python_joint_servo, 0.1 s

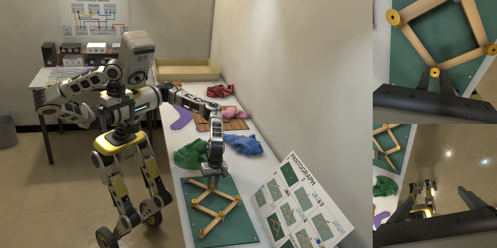R joints 157 49 -115 93 -46 116 -136, 331 -269 421, 0 0 -100, 0 -100 0, 110. L joints 86 14 -91 64 -93 86 -163, 544 68 55, 0 0 -100, -54 -84 -1, 22. Torso joints 332. Base. Camera 1165 -800 999, -59 63 -51, 71 70 5
right.servo_j([2.735, 0.861, -2.006, 1.626, -0.808, 2.016, -2.366])
right.gripper.move(0.110)
left.servo_j([1.495, 0.242, -1.590, 1.109, -1.626, 1.505, -2.847])
left.gripper.move(0.022)
torso.move(0.332)
base.move(0.000, 0.000, 0.000)

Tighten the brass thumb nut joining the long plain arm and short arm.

right.servo_j([2.734, 0.859, -2.007, 1.624, -0.808, 2.016, -2.367])
left.servo_j([1.491, 0.241, -1.592, 1.107, -1.628, 1.500, -2.856])
left.gripper.move(0.000)
